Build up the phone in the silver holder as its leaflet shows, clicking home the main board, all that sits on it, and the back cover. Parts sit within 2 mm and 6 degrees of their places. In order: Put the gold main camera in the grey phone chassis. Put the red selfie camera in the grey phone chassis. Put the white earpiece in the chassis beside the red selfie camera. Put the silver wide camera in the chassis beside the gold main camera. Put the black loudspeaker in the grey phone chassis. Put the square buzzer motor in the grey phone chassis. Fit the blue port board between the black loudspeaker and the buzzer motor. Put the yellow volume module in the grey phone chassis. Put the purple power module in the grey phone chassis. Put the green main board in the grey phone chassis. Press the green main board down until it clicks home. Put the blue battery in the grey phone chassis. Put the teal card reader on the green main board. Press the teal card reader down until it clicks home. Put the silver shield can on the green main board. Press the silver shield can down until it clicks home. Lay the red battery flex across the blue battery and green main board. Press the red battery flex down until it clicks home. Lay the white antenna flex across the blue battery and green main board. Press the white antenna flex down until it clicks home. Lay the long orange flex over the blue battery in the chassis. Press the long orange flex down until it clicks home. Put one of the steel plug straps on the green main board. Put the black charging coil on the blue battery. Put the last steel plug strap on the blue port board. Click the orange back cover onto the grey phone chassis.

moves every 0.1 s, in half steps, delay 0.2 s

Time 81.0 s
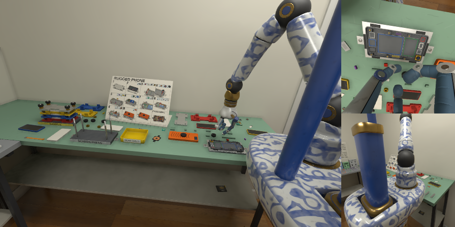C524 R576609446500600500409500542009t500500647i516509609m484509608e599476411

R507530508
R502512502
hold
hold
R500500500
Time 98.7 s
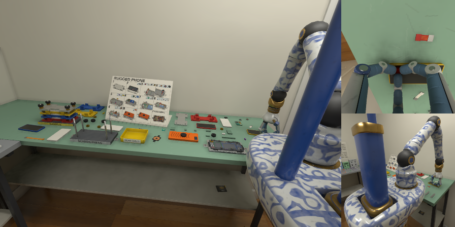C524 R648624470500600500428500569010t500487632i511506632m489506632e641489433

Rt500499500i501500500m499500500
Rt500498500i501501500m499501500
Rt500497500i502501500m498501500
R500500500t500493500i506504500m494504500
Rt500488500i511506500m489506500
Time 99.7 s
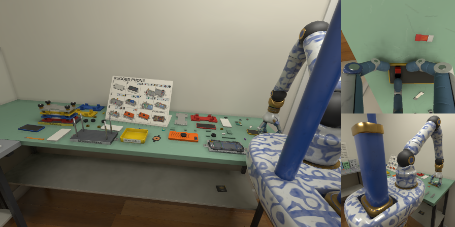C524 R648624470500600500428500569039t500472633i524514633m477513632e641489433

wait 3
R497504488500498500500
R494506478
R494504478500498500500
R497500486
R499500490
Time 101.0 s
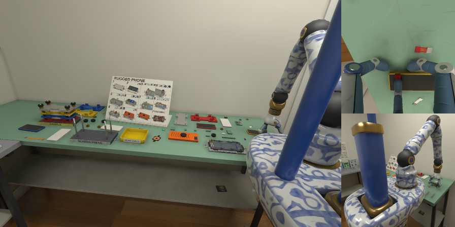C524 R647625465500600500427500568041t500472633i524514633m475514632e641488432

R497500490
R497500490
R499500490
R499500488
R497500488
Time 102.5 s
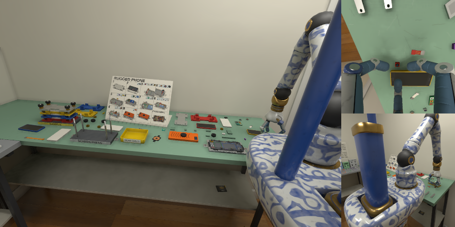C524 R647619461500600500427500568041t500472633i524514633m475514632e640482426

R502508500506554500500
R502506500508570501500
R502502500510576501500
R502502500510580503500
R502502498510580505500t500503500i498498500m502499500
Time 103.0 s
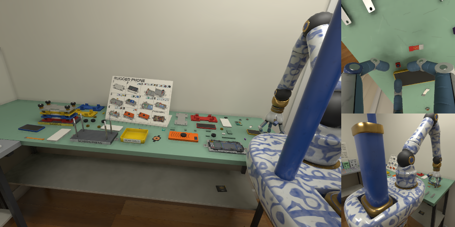C524 R647620461500600503452497588041t500472633i524514633m475514632e638483427

R504504498508576505500t500509500i493496500m507496500
R504504498508566505500t500501500i499499500m501499500
R500504500504540504500t500502499i497498498m503498498
Rt500502500i496498500m503498500
R500500500
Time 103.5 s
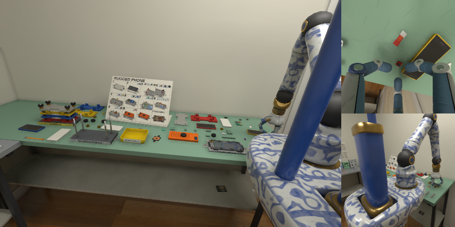C524 R647621462501599511520489597031t500477633i521512633m479512633e637482427

Rt500503500m503498501
Rt500504500i497498500m504498500
Rt500501499i498498499m502499499
Rt500501500i499499500m501500500
Ri499500500m501499500
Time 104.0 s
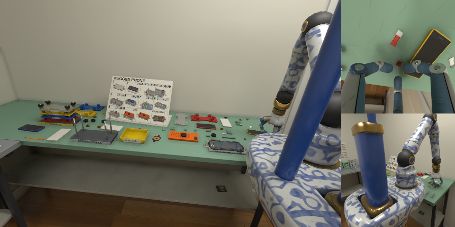C524 R647621462501599512526489596023t500480633i517510633m483510633e637483427

Rt500502499i496498498m504498498
Rt500501500i499500500m501500500
Ri501500501
hold
R500504502
R498508504502502500500
R498510504
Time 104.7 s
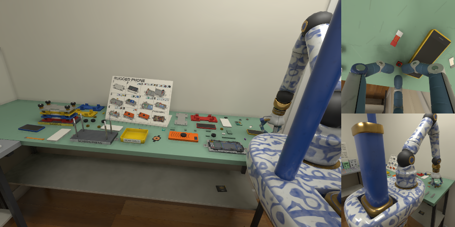C524 R647621462501599512526489596019t500482632i515508633m486509632e637482427

R498510502
R500510502
R500510500
R500510500
R500512500
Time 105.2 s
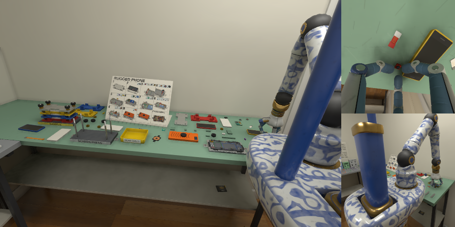C524 R647624462501599512527488596019t500482632i515508633m485509632e638484429

R500512502
R500510500
R500510500
R500510500
R500510500
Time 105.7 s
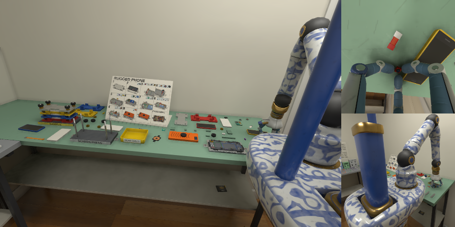C524 R647627463501599512527488596019t500482632i515508633m485509632e639487431

R500500500t500500501
hold
hold
R500500500
Rt500499502
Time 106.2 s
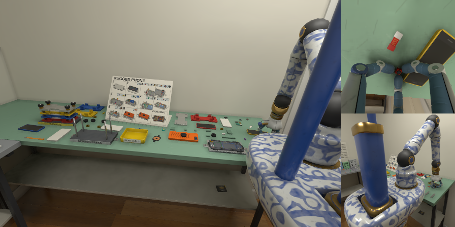C524 R647628463501599512527488596019t500483632i515508633m485509632e640488432

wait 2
R500498500
R500496500t500502501i498499500m501499501
Rt500505500i495498500m504498501
Rt500506499m504497500
Rt500506499i495497500m505497500
Rt500505500i495497500m505497500
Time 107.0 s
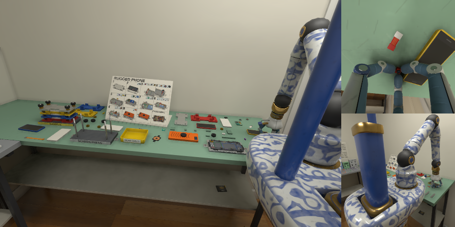C524 R647627463501599512527488596013t500486633i512507633m487508633e640487431

Rt500500499i498499498m502499498
Rt500502497i495497496m504497496
hold
hold
Ri496498497m505498497
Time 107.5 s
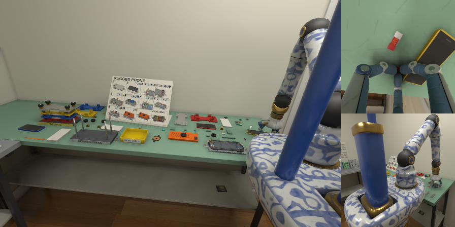C524 R647627463501599512527488596009t500488633i511506633m488506633e640487431

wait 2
R500480498
R496458494
R481438485500498500500
R458434477
R425450466500496500500
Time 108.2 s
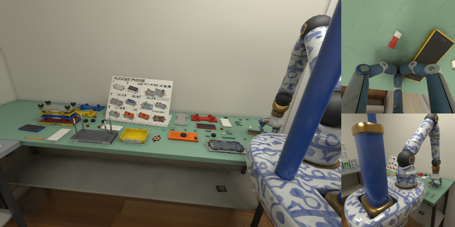C524 R647623462501599513527488596009t500488632i511506633m488506633e638484428

R399476460500496500500
R386492459500494500500
R382498459498494500500
R382500457498494502500
R382500459500494502500
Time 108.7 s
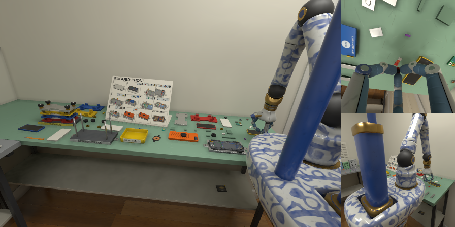C524 R626612453501599513523487596009t500488632i511506633m488506633e621474416

R384498459500492500500
R382498459500492500500
R380500459500494502500
R382500459500494502500
R384498459500494502500
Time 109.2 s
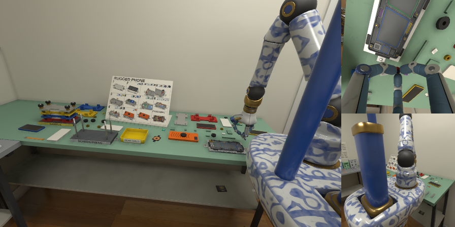C524 R595612442501599513518487598009t500488632i511506633m488506633e598474405

R391500462500494502500
R405506469t500502499i495498496m505499496
R424514476500496500500
R451526486
R474534496
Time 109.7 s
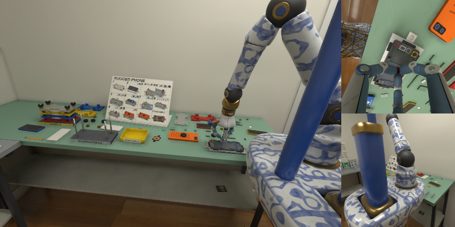C524 R566613431500599513514487598009t500488632i511506633m488506633e579478390

R492524503
hold
hold
hold
R498514498498490502500
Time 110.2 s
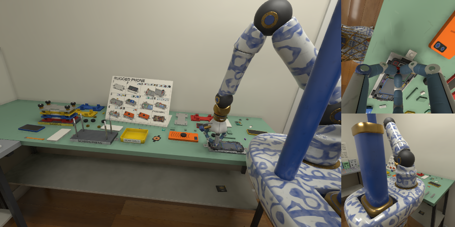C524 R558619430500599513512487598009t500488633i511506633m489507632e573483390

R496526494498482502500
R498520498
R500506498
R500498498500498500500
hold
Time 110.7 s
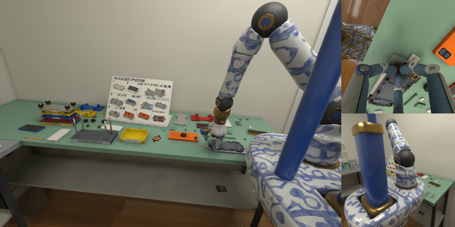C524 R558623429498599512505488599009t500488633i511506633m489507632e573484395

R500500500
hold
R500502500
R500504500500498500500
R500504500
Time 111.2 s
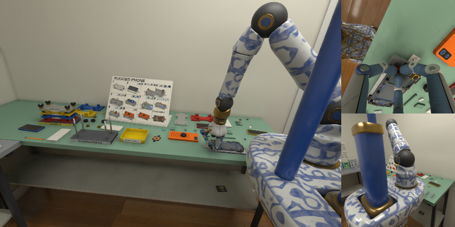C524 R558623429498599512504488599009t500488633i511506633m489507632e573484395

R500504500
R500504500
R500504500
R500504500
R500498500
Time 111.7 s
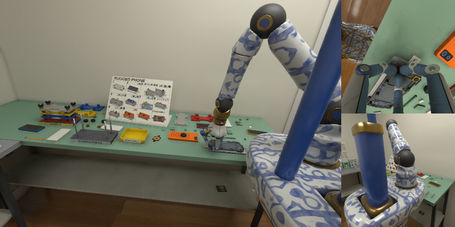C524 R558624429498599512503488599009t500488632i511507632m488507632e573485396

Rm505497497
hold
R500500500
hold
hold
Rt500501499i497499498m503498498
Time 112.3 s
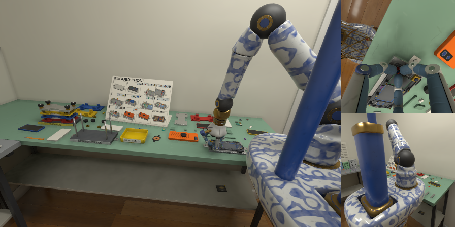C524 R558624429498599512503488599009t500488633i511506632m488507633e573485396

Rt500501500i499500500m501499500
Rt500499500i501500500m499500500
Rt500498500i502501500m499501500
Rt500497500i503501500m498501500
Rt500495500i503502500m497502500
Rm498501500
Rt500498500i502501500
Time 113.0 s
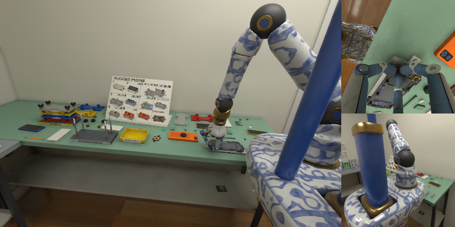C524 R558624429498599512503488599013t500486633i512507632m487508633e573485396

hold
hold
R502478498500504500500t500498500i502501500m498501500
R506456502498508500500
R520448523496518500500
R534454549496532502500
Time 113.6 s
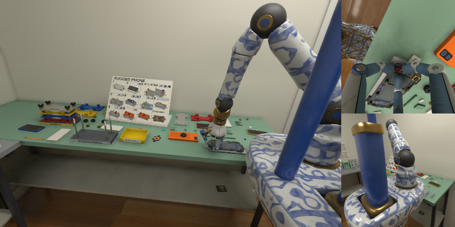C524 R558622429498599512504488599019t500482633i515509632m485509633e573484394

R548472574494546502500
R557488590492556503500
R562498597492560503500
R562502597492562503500
R559502592492558501500
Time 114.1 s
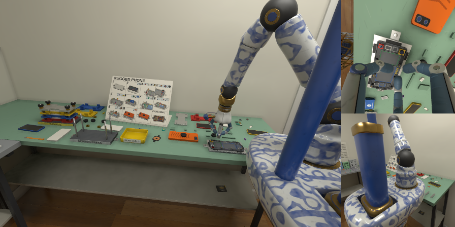C524 R568612443499600508536493593022t500481633i516510632m483510633e580480398

R553506584494550500500
R543520567496538500500
R532534550498528498500
R518540529500518498500
R505538510500510500500
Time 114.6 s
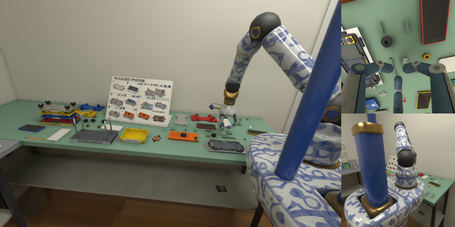C524 R582614466500600501575500566022t500481633i516510632m483510633e580489414

R502522500
hold
R500500498
hold
hold
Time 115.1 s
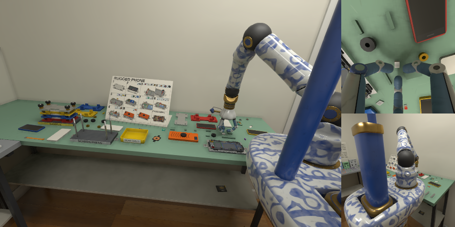C524 R584622470500600499581500558022t500481633i516510632m483510633e579495420

R498504500
R496508500
R494510500
R496510498502498500500
R498510498
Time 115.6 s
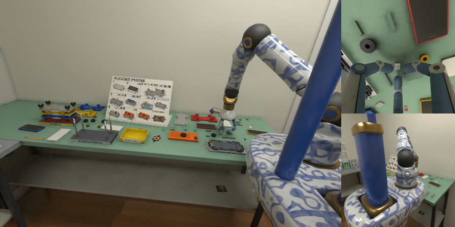C524 R584623470500600500581500559022t500481633i516510632m483510633e579496420

R500510498
R500510500e494508502
R500510500e494508502
R500510500e498508504
R500508500e500506506
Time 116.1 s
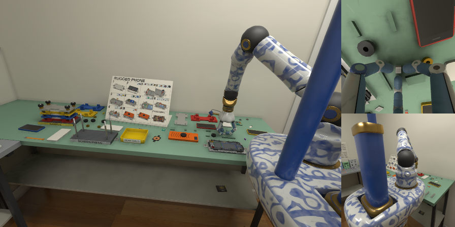C524 R583626469501600500581499559022t500481633i516510632m483510633e578497421

R500508500e500506506
R500510500e498506506
R500512500e498508506
R500498500
R500498500
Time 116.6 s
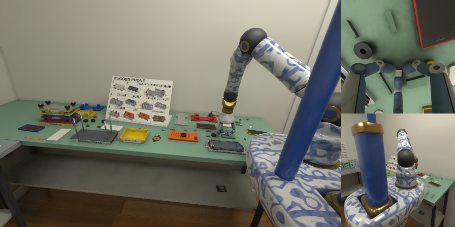C524 R583628469500600501581499559022t500481632i516509632m484510632e577499422

hold
hold
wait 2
R502496500
R502494500t500503500i498499500m502498500
R500494500t500506500i496498500m504497500
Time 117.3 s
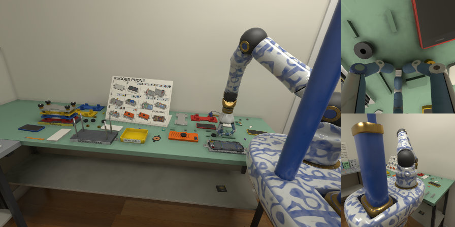C524 R583628469500600501581499559023t500481632i516510632m483510633e577499422

Rm504497500
Rt500504500i496498500m505498500
Rt500503500i496498500m504498500
Rt500500499i498499499m502499499
Rt500502498i496498497m503498497
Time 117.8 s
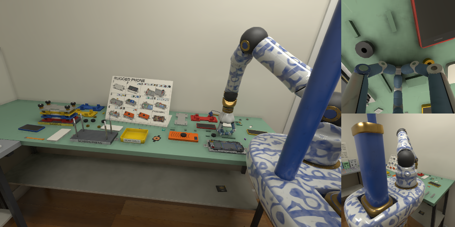C524 R583627469500600501581499559013t500486633i513508633m487507633e577498422

hold
Rm503499498
hold
hold
R500480500500494500500
R498456496500484500500
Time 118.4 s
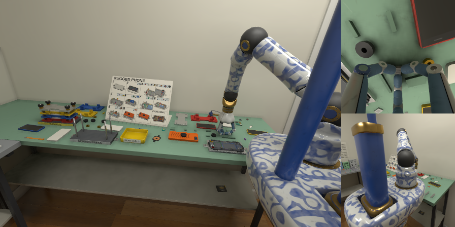C524 R583627469500600501581499559013t500486633i513508633m488507632e577498422

R489438485500460500500
R480436472498436500500
R468454456498420500500
R462476447498414500500
R459490443498412500500
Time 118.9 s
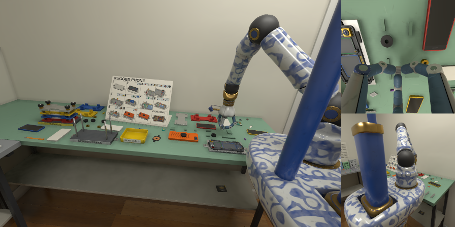C524 R580614465500600501555499583013t500486633i513508633m488507632e581489415

R462496445498414500500
R462500447498414500500i497497496m502499498
R462500447498414500500
R459500443500414500500
R459500441500416500500e498490478
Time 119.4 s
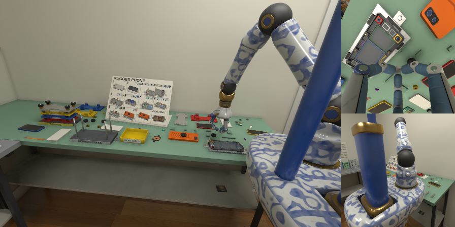C524 R570613450499600500478500598013t500486633i513508632m488507632e585482409

R457506439498420500500e490496481
R459516441498428500500
R471528458498450500500
R484534477500472502500
R495524492500488502500t500502498i496497498m501499500
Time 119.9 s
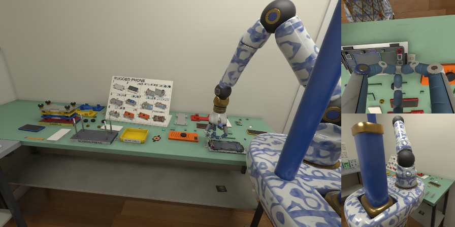C524 R559615435499600500419499559013t500486633i513508632m488507632e584480404

hold
R500500500
hold
R500502502
R502510502
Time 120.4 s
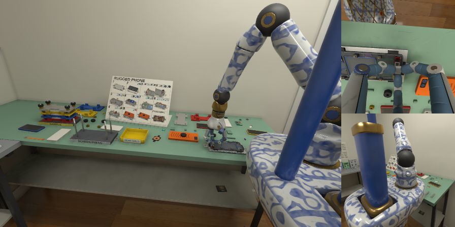C524 R558619433499600500414499552013t500486632i513507632m488506633e582483406

R504520502500500498500
R504516500
R502506500
hold
hold
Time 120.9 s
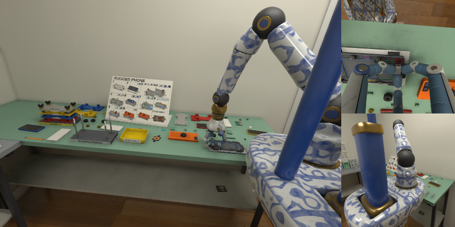C524 R559622433500600500414500552013t500486632i513507632m488506633e580485408

hold
R500502500502498500500
R500504500502496502500
R500504500
R500504500500498500500
R500506498
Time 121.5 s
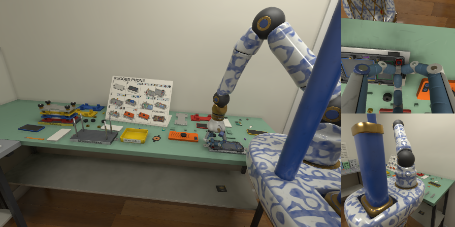C524 R559623434499600501414499550013t500486632i513507632m488506633e580485408

hold
R500502500
hold
hold
Ri497498498
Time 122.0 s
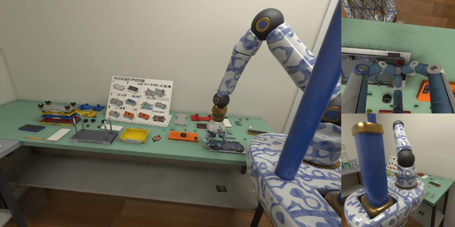C524 R559624433499600501413499550013t500486632i513507632m488506633e579486408

Rt500501500i499499500m501500500
Rt500499500i501500500m499500500
Rt500498500i501501500m499501500
Rt500497500i502501500m498501500
Rm497502500
hold
Rt500499500
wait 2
R502478502500502500500t500499500i501501500m499501500
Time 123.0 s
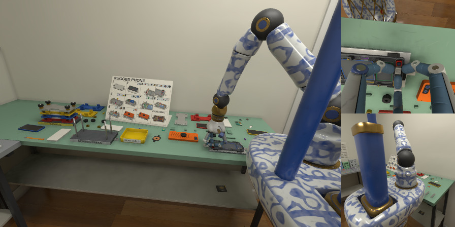C524 R559624433499600501413499550019t500483632i515508632m485508632e579486408

R506454506500504500500
R526446524500508500500
R546454549500512500500
R564474569498518500500
R575490582498522498500
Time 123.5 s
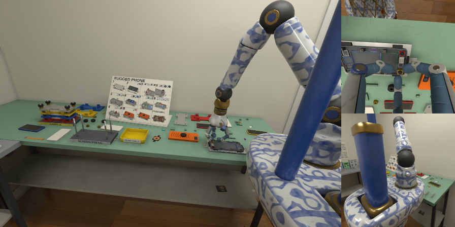C524 R562615437499600501416498554021t500482632i516509632m484509632e584481406

R579500586500524498500
R579502588500526498500
R579502586500528500500
R579502586500530500500
R581502586502532500500
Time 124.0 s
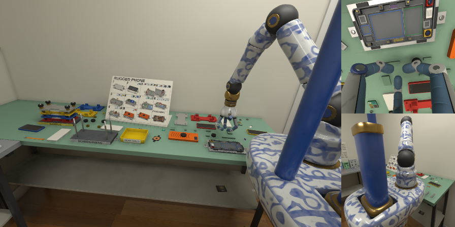C524 R582613459499600500429500570021t500482632i516509632m484509633e595481416

R579500586502530498500e523526542
R579500586500530498500e521532542
R579502588500530500500e526536546
R581502586502526500500
R581502586502526498500
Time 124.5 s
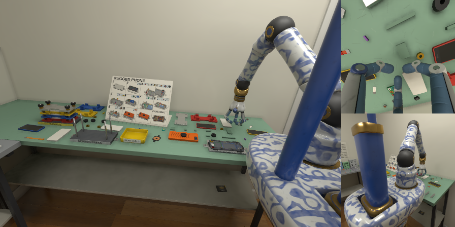C524 R603613482500600499451501587021t500482632i516509632m484509633e603488428

R581502588502524498500
R577502586502520500500
R573504587502516500500
R561508583502510500500
R536520575
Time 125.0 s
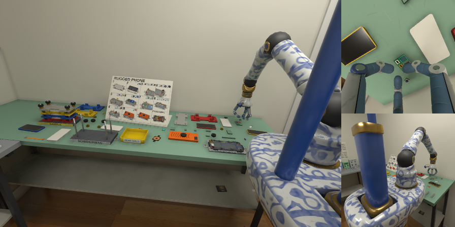C524 R624614505500600499471501596021t500482632i516509632m484509633e612500441

R513528565502502500500
R500534550
R497532534
R497520516
hold
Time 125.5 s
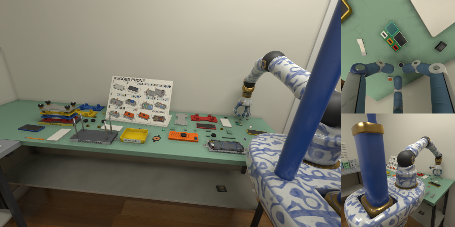C524 R630620522500600499474501597021t500482632i516509632m484509633e619518451

hold
hold
R498500500
R498504500500498500500
R498508500500496500500
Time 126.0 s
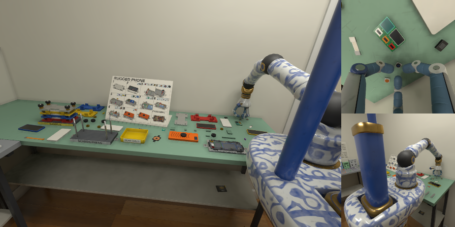C524 R630622524500600500474500597021t500482632i516509632m484509633e619522452

R498510502502496500500
R498510502
R498510500500498500500
R498508500
R500508500
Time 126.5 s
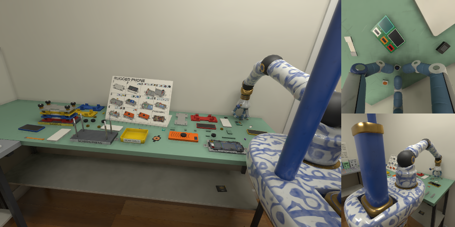C524 R629624524500600500472500596021t500482632i516509632m484509633e619523453

R500510500
R500512500
R500510498
R500508498
R500508500
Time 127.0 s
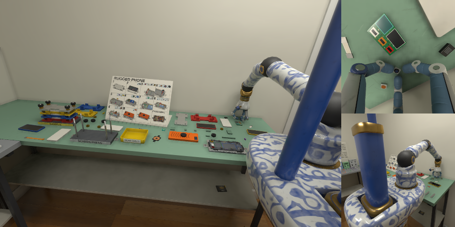C524 R629627524500600500471500596021t500482632i516509632m484509633e620525453

R500510500
R500500500
hold
Ri500500501
Rt500500501
